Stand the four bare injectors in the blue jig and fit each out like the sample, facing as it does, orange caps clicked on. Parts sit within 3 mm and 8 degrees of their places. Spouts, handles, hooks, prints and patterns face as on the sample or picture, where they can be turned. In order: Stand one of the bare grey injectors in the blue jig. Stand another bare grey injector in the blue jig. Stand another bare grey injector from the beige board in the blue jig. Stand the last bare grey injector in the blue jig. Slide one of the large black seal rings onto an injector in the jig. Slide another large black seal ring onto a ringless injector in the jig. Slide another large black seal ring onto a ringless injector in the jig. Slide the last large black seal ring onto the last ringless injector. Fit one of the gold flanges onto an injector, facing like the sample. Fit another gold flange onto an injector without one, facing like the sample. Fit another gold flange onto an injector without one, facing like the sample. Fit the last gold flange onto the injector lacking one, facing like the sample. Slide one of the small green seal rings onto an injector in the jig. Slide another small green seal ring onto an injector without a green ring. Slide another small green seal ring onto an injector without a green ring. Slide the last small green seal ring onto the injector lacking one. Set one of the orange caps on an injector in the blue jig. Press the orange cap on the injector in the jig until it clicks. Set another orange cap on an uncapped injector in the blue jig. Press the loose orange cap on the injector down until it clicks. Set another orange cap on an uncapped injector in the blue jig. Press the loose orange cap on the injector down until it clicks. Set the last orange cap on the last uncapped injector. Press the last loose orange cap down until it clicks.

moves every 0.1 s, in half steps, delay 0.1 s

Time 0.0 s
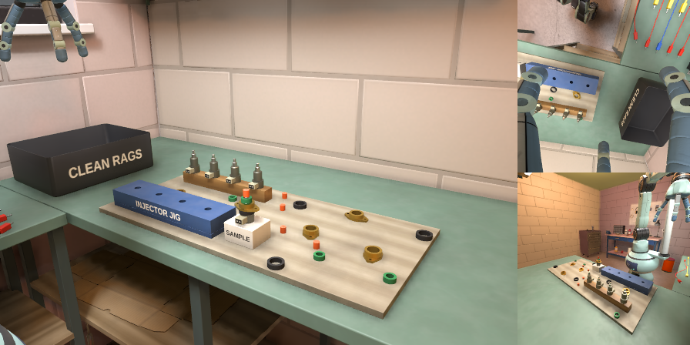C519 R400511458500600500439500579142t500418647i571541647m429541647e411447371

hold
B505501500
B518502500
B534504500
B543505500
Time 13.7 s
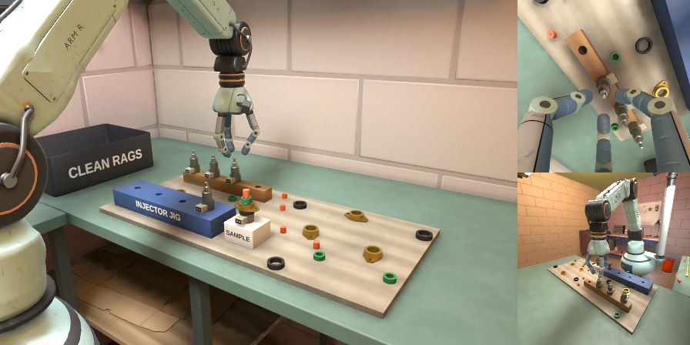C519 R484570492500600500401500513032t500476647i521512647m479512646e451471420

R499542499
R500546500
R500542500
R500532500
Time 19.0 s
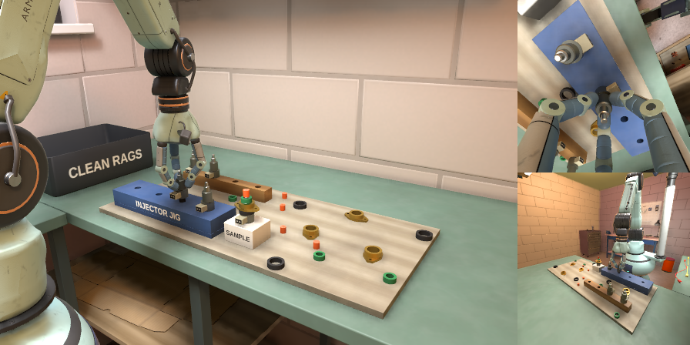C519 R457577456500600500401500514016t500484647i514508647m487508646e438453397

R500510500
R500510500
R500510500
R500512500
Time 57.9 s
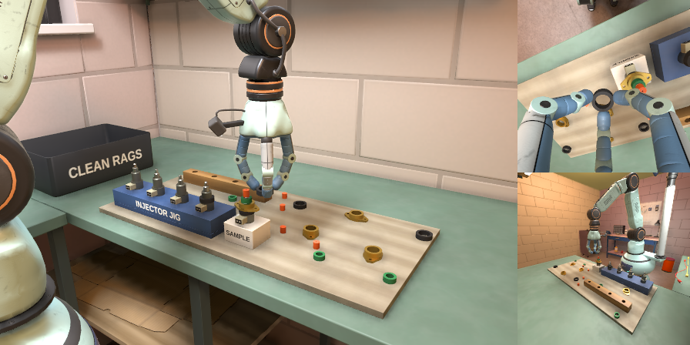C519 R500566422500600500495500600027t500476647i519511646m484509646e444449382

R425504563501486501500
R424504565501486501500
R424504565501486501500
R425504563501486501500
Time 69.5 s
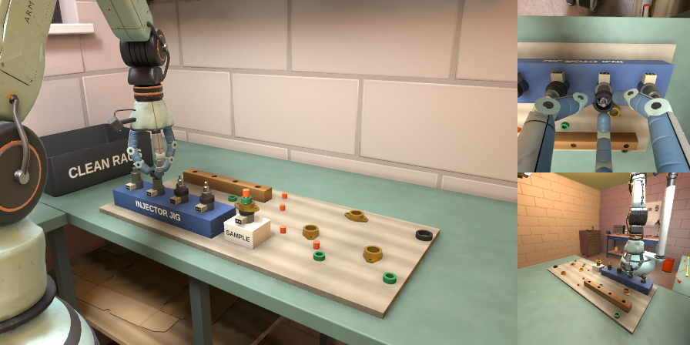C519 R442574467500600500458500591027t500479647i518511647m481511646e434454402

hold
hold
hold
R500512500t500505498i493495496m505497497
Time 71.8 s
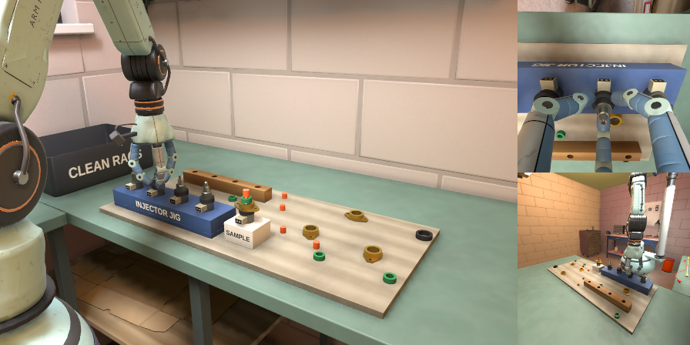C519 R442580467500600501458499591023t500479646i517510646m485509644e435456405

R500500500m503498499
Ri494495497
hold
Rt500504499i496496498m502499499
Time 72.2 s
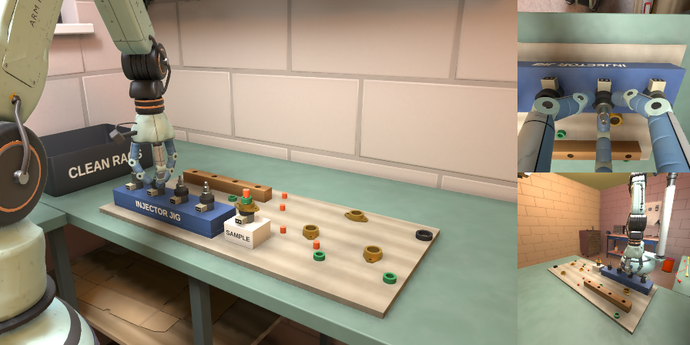C519 R442580467500600500458500591023t500479646i517510646m484509645e435456405

Rt500501500i498499500m501500500
Rt500499500i501501500m499501500
Rt500497500i502502500m497502501
Rt500495499i504503499m495503500
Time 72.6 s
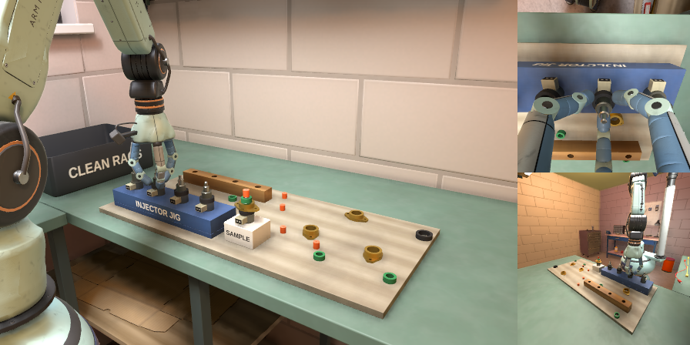C519 R442580467500600500458500591025t500478647i518510647m484509645e435456405

Ri505503500m493504501
Rt500497500m494504501
hold
R500496500
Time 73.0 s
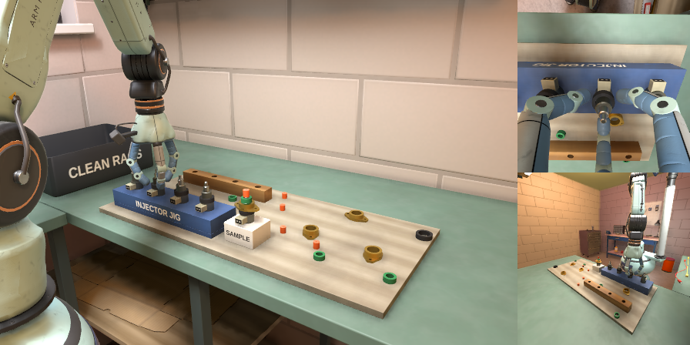C519 R442580467500600500458500591037t500473646i523513646m477513646e435456405

R500474500m499500501
R501450499i501500500
R514438495
R532444490
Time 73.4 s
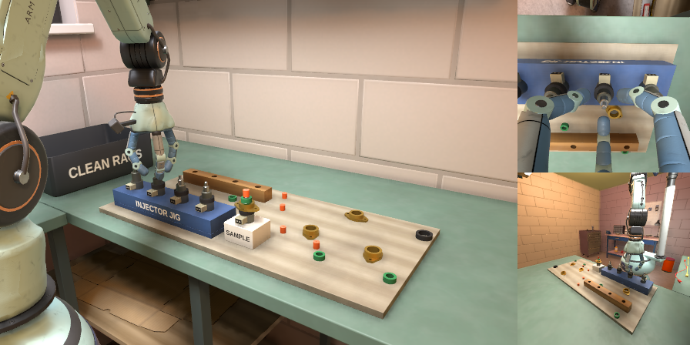C519 R443572467500600500458500591039t500472646i524514646m475514647e434454402

R559468484
R583496478499498501500
R597510473
R603514470
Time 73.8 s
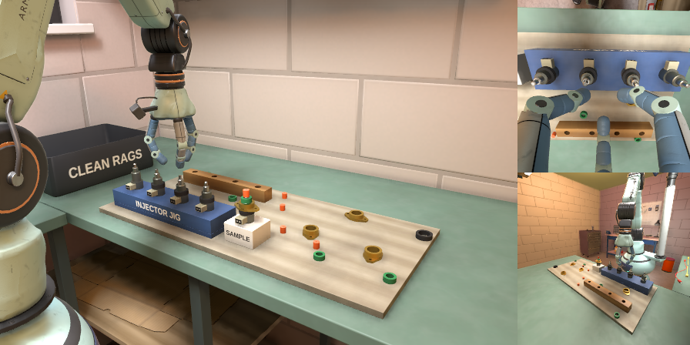C519 R457567463499600500457500590039t500472646i524514646m475514647e436452396

R603514470
R603514470500498497500
R602516472
R603516470
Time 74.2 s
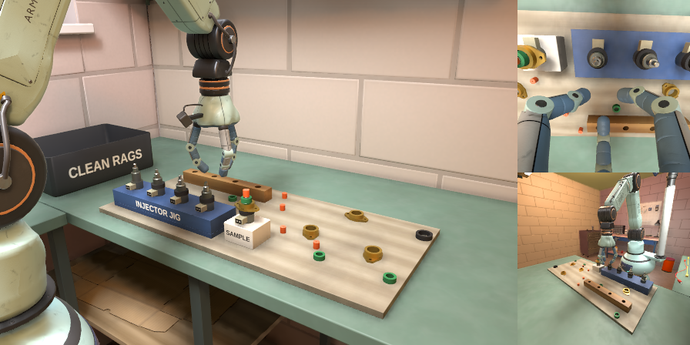C519 R480570456499600500456500590039t500472646i524514646m475514647e444454396

R604514472
R604516472500498500500
R604516472
R602514472
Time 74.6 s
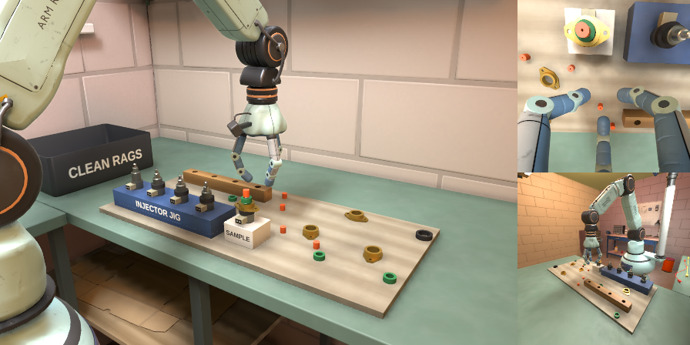C519 R503573450499600500455499589039t500472646i524514646m475514647e454459398

R603514470
R603516470500498497500
R603516470
R602514472
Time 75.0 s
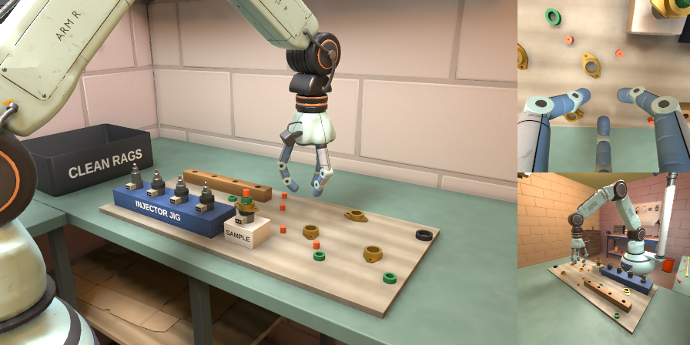C519 R526577443499600500454499589039t500472646i524514646m475514647e466466399

R602514472
R602514472499498499500
R602514472
R603516470
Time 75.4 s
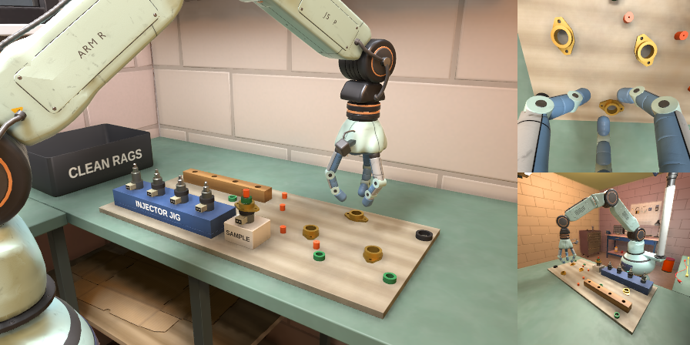C519 R546579438499600500454500589039t500472646i524514646m475514647e479477399

R602516472
R600514473
R584512477501498499500
R566510483
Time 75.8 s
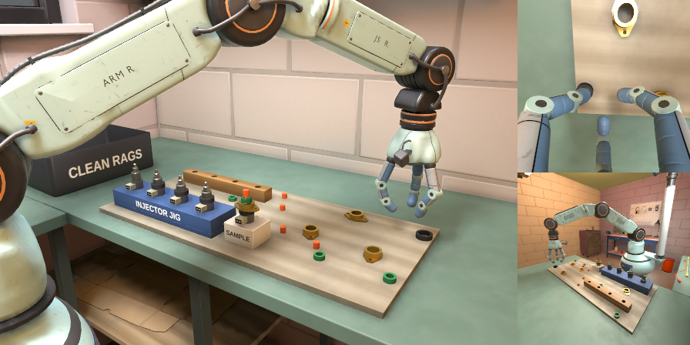C519 R571583431499600500453500588039t500472646i524514646m475514647e493495398

R537504490
R511500498
hold
hold
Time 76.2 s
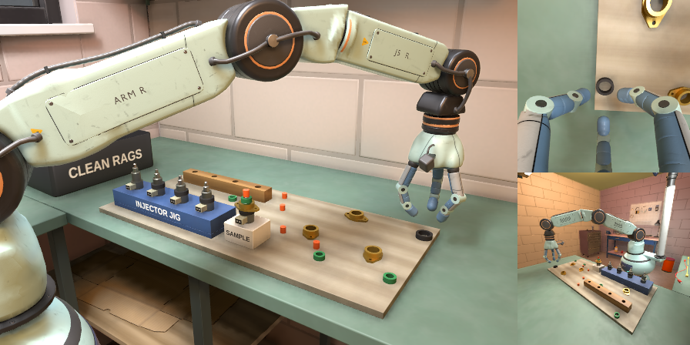C519 R578584429499600500453500588039t500472646i524514646m475514647e499506397

R499520501
R497538500
R496542498
R496538498
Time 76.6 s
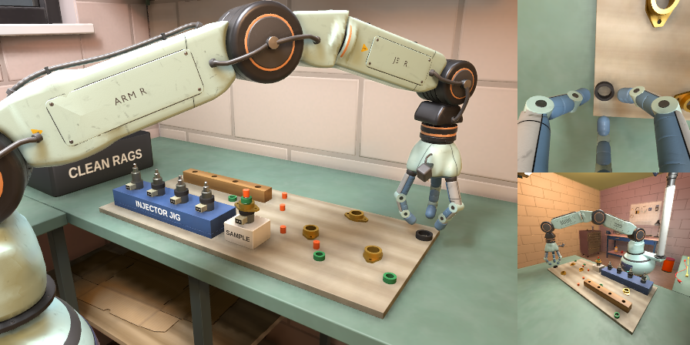C519 R577588429500600500453500588039t500472646i524514646m475514647e499506397

R499528499
R500516500
R500508500
hold
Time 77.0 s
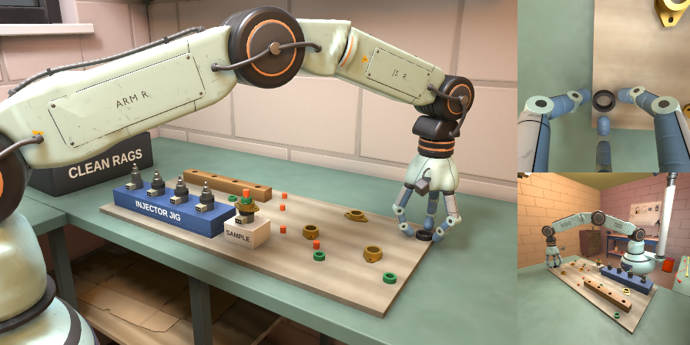C519 R577594428500600500453500588039t500472646i524514646m475514647e499508397

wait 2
Rt500505500i496498500m505498500
hold
Rt500505500m505498500
Rt500505500i496498500m505497500
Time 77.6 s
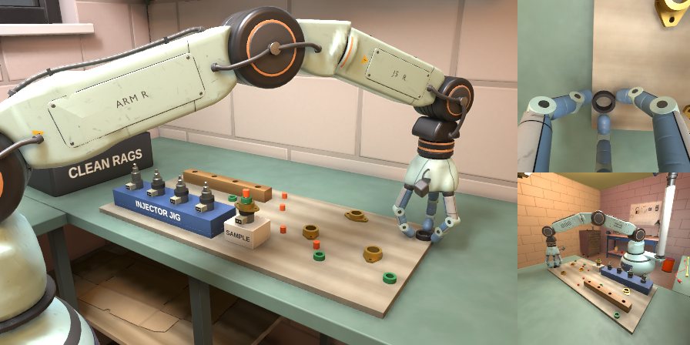C519 R577595428500600500453500588035t500475646i523513646m477513647e499508397

Rt500505500i496498500m504497500
Rt500499500i501500500m502498500
Rt500500499i499499499m502499499
hold
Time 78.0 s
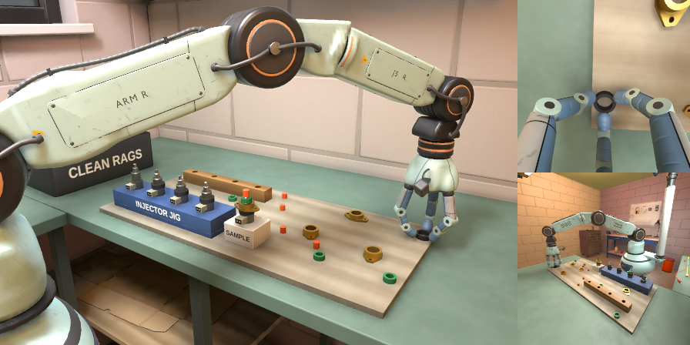C519 R577594428500600500453500588027t500479647i520512647m482511647e499508397

R494490503
R481470506m501499499
R457456515
R430456524
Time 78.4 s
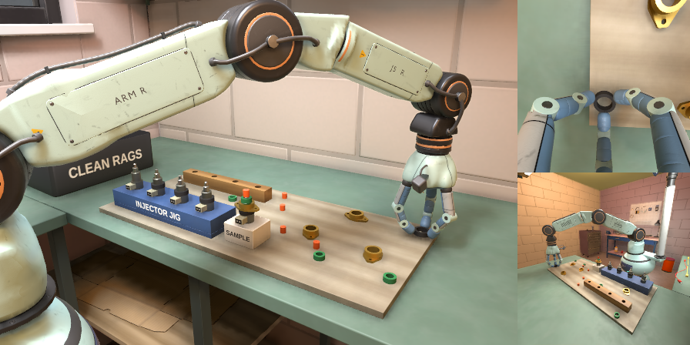C519 R575592429500600500453500588027t500479646i520511646m482510647e498504397

R412462529
R405470530
R404478531
R401482534
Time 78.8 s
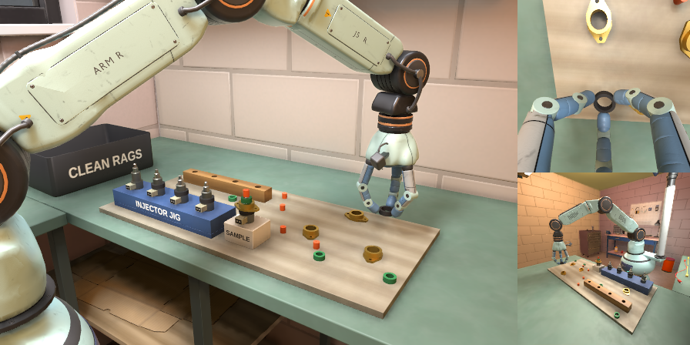C519 R560584434500600500453500588027t500479646i520511646m482510646e486485399

R401484534
R402486533
R404486531
R404486531
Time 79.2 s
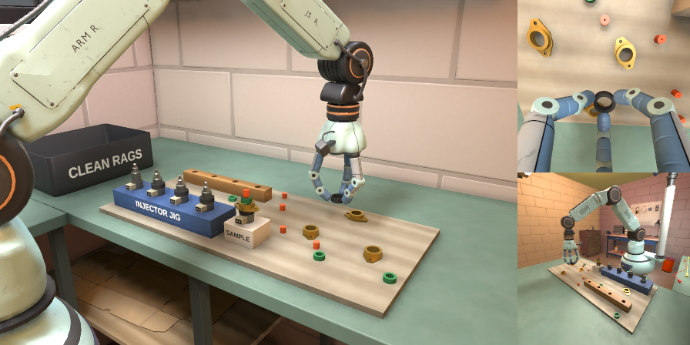C519 R538580442500600500453500588027t500479646i520511646m482510646e473472400

R401486534
R402486533
R402486533
R404486531500500500500
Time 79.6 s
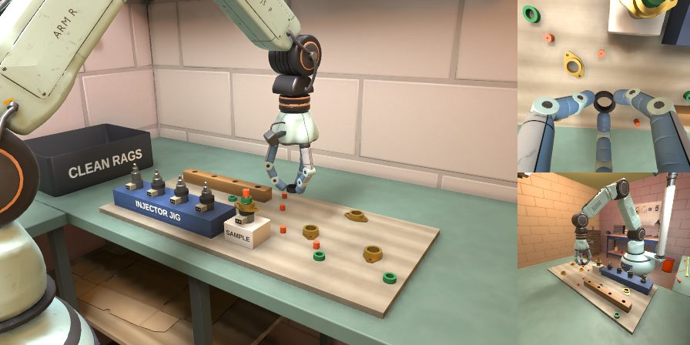C519 R516577449500600500453500588027t500479646i520511646m482510646e461464401

R404486531
R401486534
R404488534
R402488533
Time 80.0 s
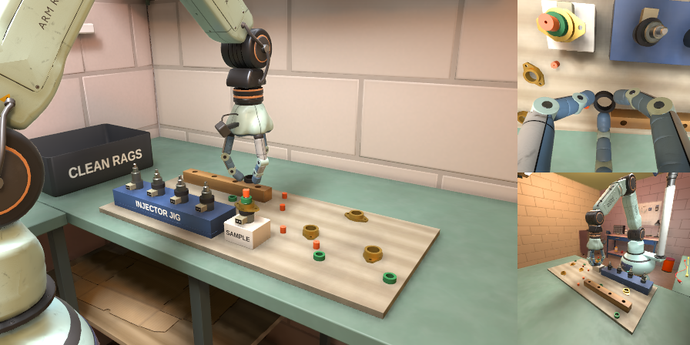C519 R495574456501600500453500588027t500479646i520511646m482510646e450458400

R404486531
R404486531
R404486531
R402488533
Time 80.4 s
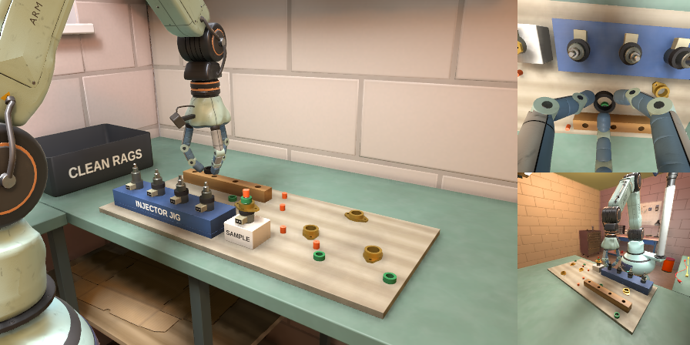C519 R470570464501600500453500588027t500479646i520511646m482510646e442455400

R401488534
R404488534
R404488534
R402490533
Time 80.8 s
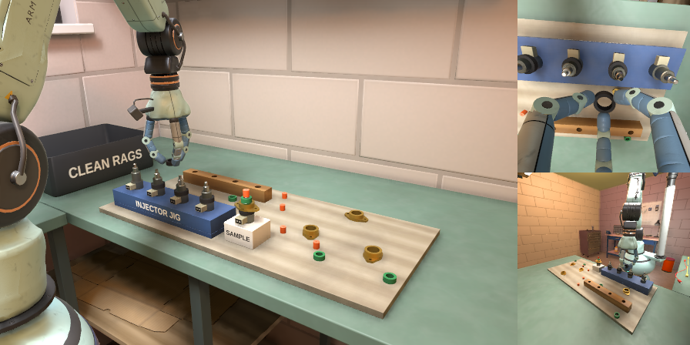C519 R448568471501600500453500588027t500479646i520511646m482510646e435454401

R414498530
R434506523
R458506514
R481504506
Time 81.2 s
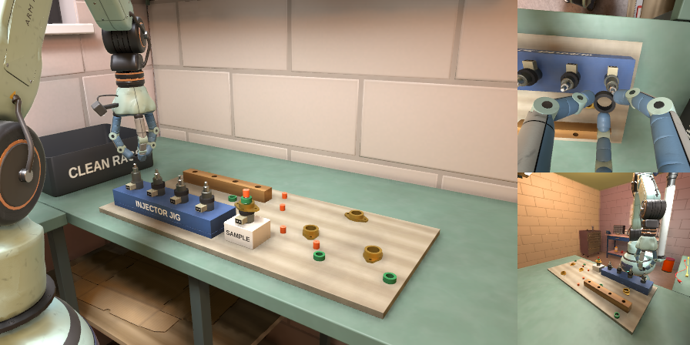C519 R431567477501600500453500588027t500479646i520511646m482510646e429455405

hold
hold
hold
R503514497
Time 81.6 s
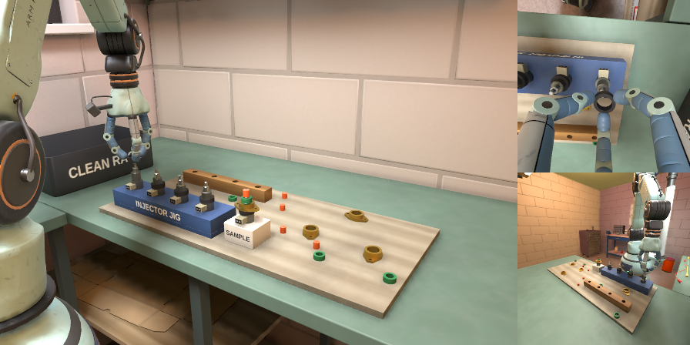C519 R427568478500600500453500588027t500479646i520511646m482510646e429455406

R503530497t500501500
R503532497
R501526499
R500518500
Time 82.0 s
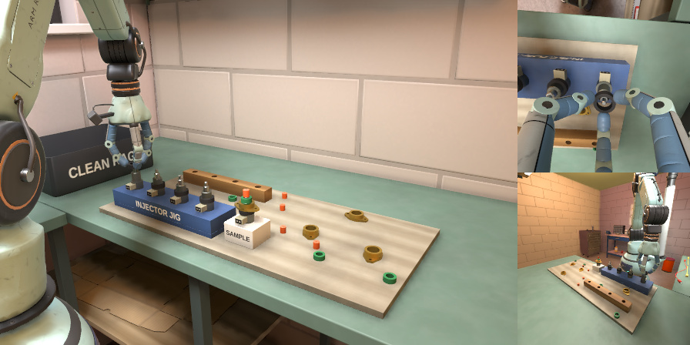C519 R428572478500600500453500588027t500479646i520511646m482510646e429456408

R500512500m501500500
R500506500
hold
hold
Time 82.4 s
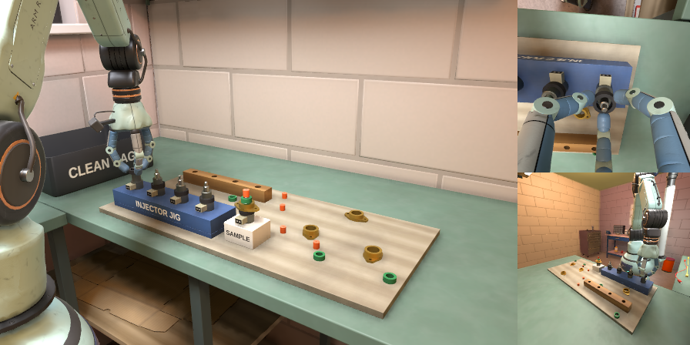C519 R428575478500600500453500588028t500478647i520511646m482511647e429457410

R500510500t500505498i494497498m506497498
R500520500t500512495i486492493m514492493
R500528500t500518492i478488488m521488488
R500532500t500519491i477486486m523487486
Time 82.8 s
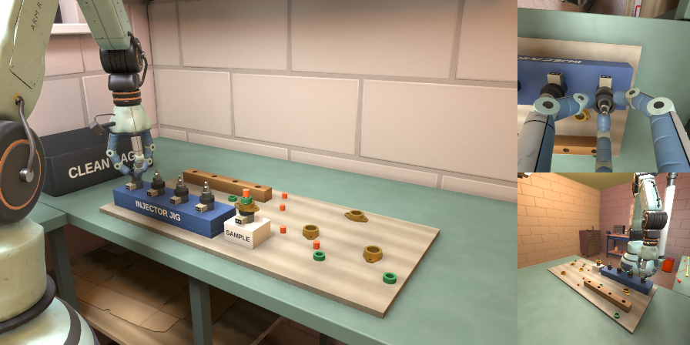C519 R428578478500600500453500588025t500480646i519511645m483510646e429458411

R500532500t500518491
R500528500
R500524500i477487487m523489487
R499526501
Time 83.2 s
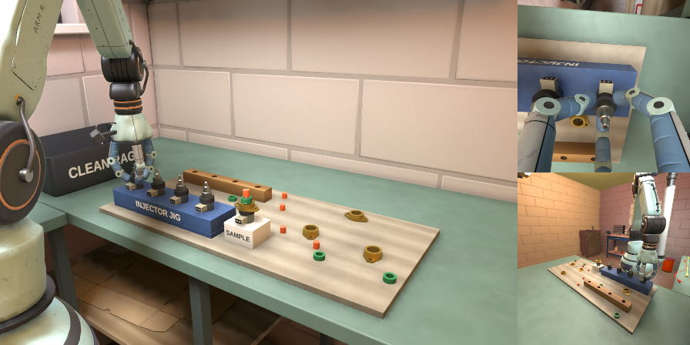C519 R428582478500600501453499588023t500482645i519510645m483508645e430459413

R499524501497500500500
R499522501
R500512500
R500502500
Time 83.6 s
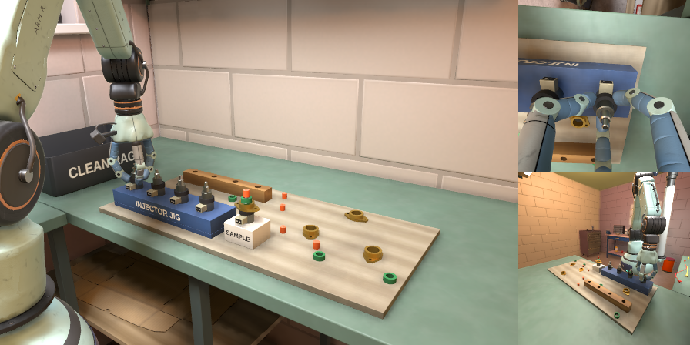C519 R428582478500600500453500588023t500481645i519510645m483508645e430460414

R500504500
hold
R499504501
hold
R500500500
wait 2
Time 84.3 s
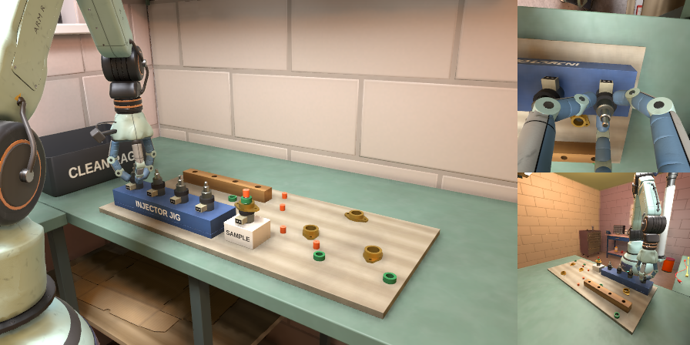C519 R428581478500600500453500588023t500481645i519511645m483509646e429459413

hold
Rt500514494i480489490m520490489
Rt500506497i491495496m509495496
Rt500499500i501500500m499500500
Rt500497500i502501500m498501500
Rt500496500i504502500m496502500
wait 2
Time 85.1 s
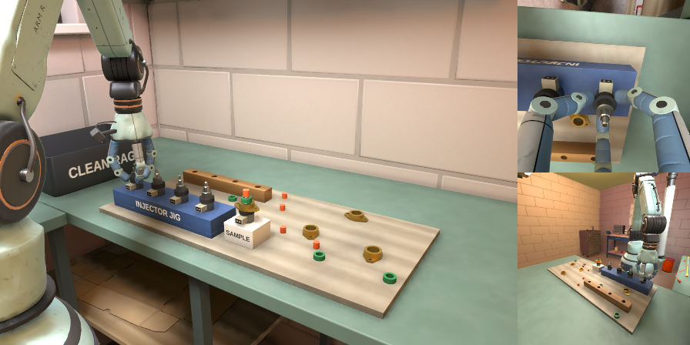C519 R428581478500600500453500588031t500477646i522512646m480510646e429459413

Rt500497500m497502500
Rt500497501i500501501m498503501
R501482501t500497501i501501501
R501458501
R510438505m499501500
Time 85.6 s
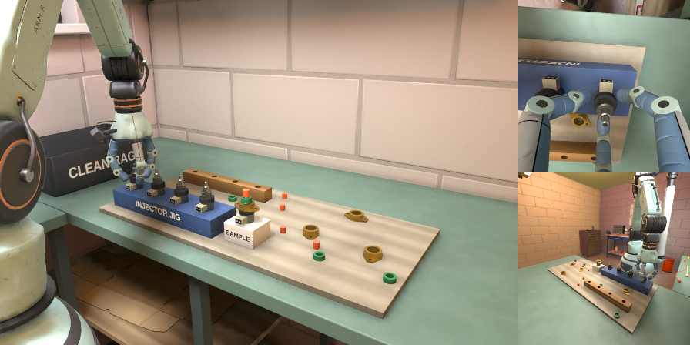C519 R428581478500600500453500588037t500474646i524514646m477513646e429459412

R522430509500498500500t500499500
R540458517
R554502523500496500500
R562542529500496500500
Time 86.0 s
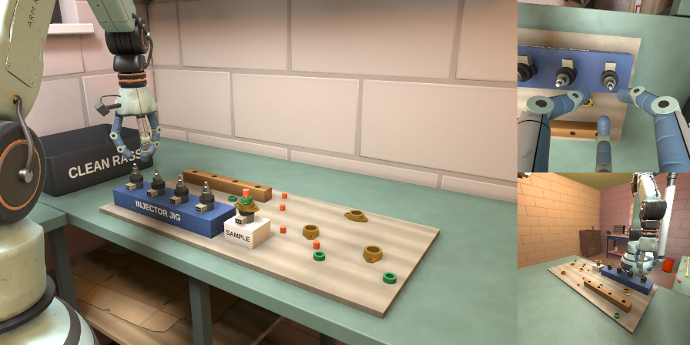C519 R433567480500600500452500588039t500472646i524514647m476514647e431456407

R565566532500496500500
R558566528500496500500
R547552522
R528532512501498499500
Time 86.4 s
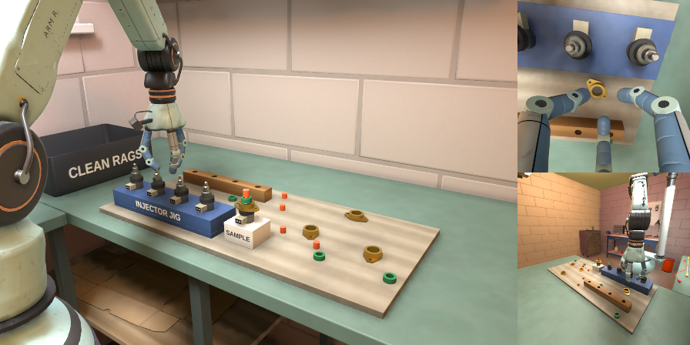C519 R446579486499600499449500586040t500472646i524514647m476514647e436464417

hold
hold
hold
R499518499
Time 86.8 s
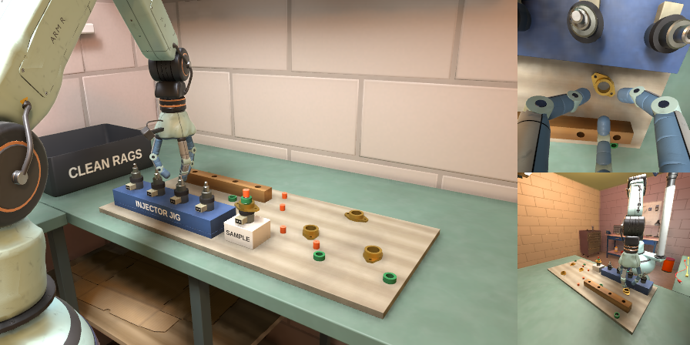C519 R450583488500600500448500586040t500472646i524514647m476514647e438466420

R499536496
R499540499
R499536499
R500528500
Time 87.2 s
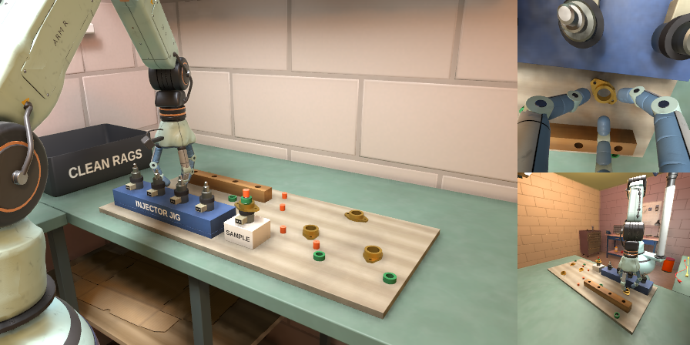C519 R450588487500600500448500586040t500472646i524514647m476514647e439469423

R500518500
R500508500
hold
hold
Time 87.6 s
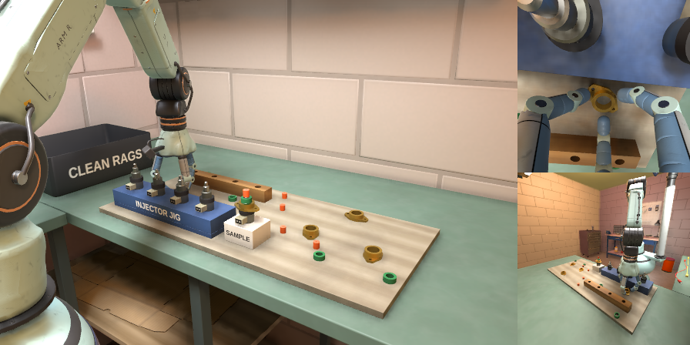C519 R449593488500600500448500586040t500472646i524514647m476514647e439471425

Rt500505500i496497500m505497500
hold
Rt500505500i496497500
Rt500505500i495498500m505497500
Rt500505500i495498500m505497500
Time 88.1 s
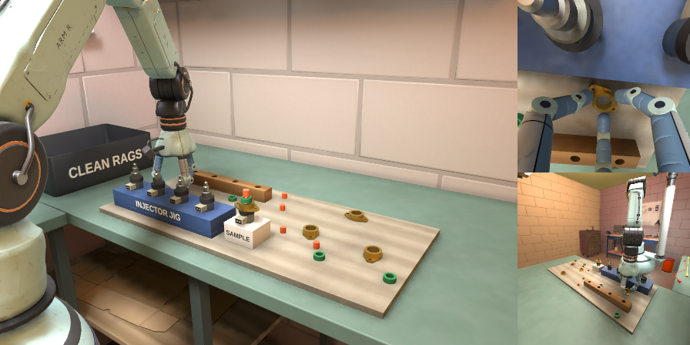C519 R449593487500600500448500586030t500477646i521511647m480512647e439471424

Rt500505500i495498500m505497500
Rt500502499i497498498m503498498
Rt500504497i494496496m506496496
R501488499
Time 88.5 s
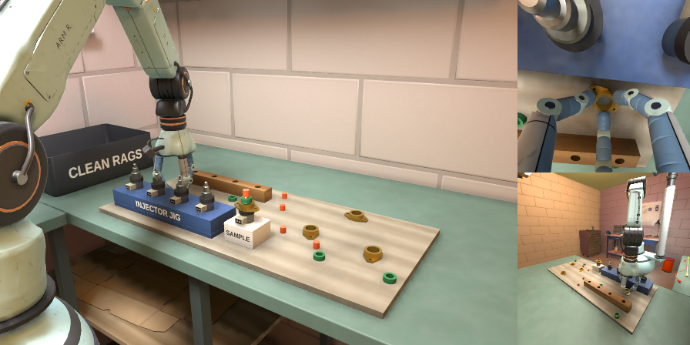C519 R449593487500600500448500586025t500479647i518511647m482510647e439470424

R502464496500498500500t500504498m506497497
R505442487500494500500i495497498m505498498
R511426476500488500500
R521424464500482500500
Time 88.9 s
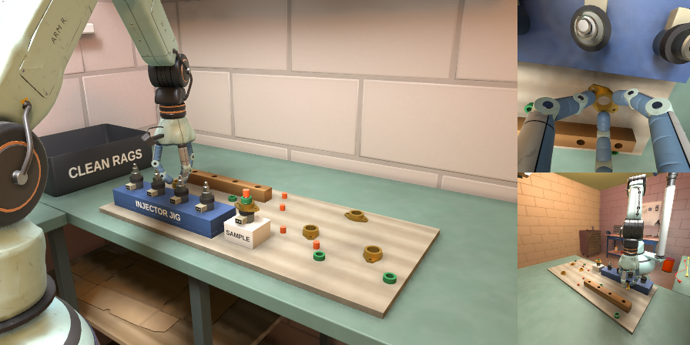C519 R450584486500600500446500584025t500479646i518510646m483510646e439467420

R527432453500476500500
R529446443497472500500
R532460440497468500500
R534470439500468500500
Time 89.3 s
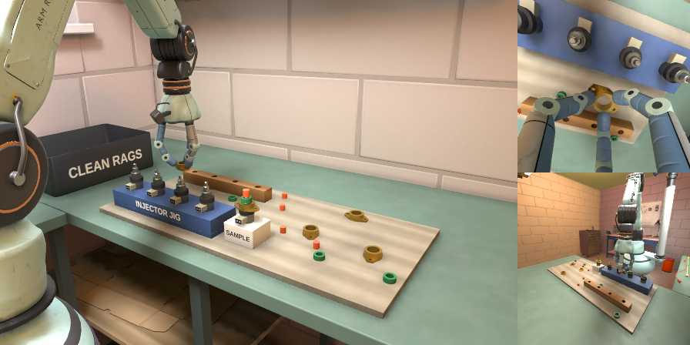C519 R456570475500600500431500572025t500479646i518510646m483510646e438458407

R535476435500468500500
R535482435497468500500
R535486435497466500500
R534490436500466500500
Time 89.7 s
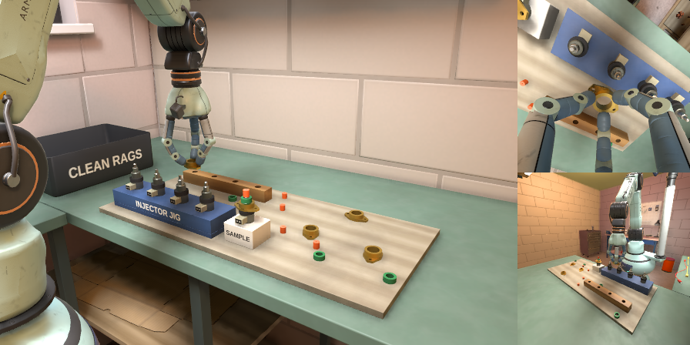C519 R464565461500600500415500552025t500479646i518510646m483510646e438452396

R534494436500468500500
R532504443499470499500
R524518459499478499500
R514518474500486500500
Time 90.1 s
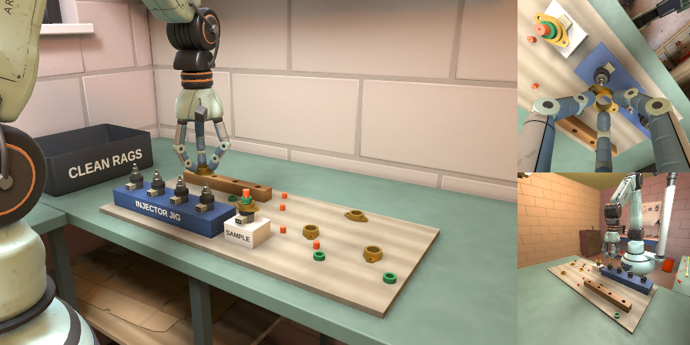C519 R471565448500600500405500531025t500479646i518510646m483510646e438449387

R505510490
hold
R500500500497500500500
hold
